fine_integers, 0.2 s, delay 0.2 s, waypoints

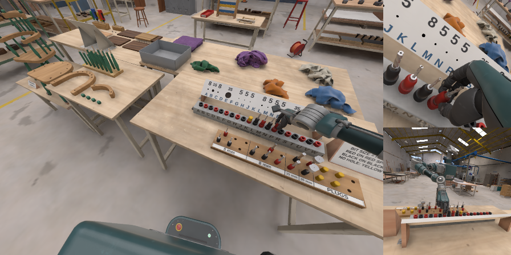R 621 -318 94, 8 2 -100, 96 -25 7, 7, tips 13 34 123, 25 60 125, 5 52 125, -10 43 56, -22 42 51. Base. Camera 126 11 614, 60 13 -79, 22 -98 0
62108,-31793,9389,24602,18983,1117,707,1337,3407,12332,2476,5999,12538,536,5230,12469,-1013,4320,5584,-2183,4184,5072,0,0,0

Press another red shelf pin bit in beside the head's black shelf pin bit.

62108,-31793,8189,24621,18983,1083,0,1829,5810,11430,2077,4199,11838,581,4434,12039,-1026,4347,5564,-2132,4122,5160,6,-42,0
